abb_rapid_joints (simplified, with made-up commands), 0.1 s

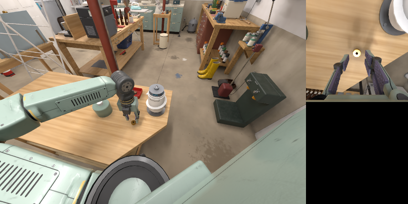R joints -57 108 84 135 73 81 -46, 552 -73 64, 0 0 -100, -52 -86 0, 44. Torso joints 581. Base. Camera 226 -35 548, 59 -30 -75, -45 -89 0
MoveAbsJ [-57.3,107.9,84.2,134.9,73.2,81.5,-46.2], v10, fine, tool0;
g_MoveTo 44.1;
Set_torso [581.2];
Set_base [0.0,0.0,0.0];

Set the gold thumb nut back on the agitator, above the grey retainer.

MoveAbsJ [-57.6,107.9,84.9,135.1,73.7,81.0,-47.9], v50, fine, tool0;
Set_base [-0.1,-0.2,0.0];
